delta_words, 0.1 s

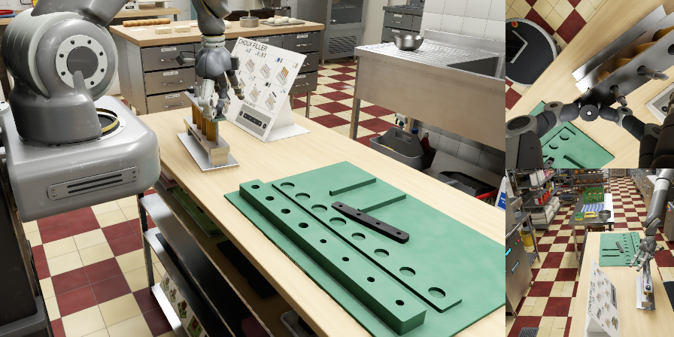R -98 372 1115, 0 100 2, 29 -3 96, 27, tips 0 -27 158, 30 124 157, 0 24 161, -30 124 158. Base. Camera 1375, 0 44 90, 100 0 0

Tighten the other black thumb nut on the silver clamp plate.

R right 1 cw 2 close 16t500505496i500496503m500490494r500498501 B500500500
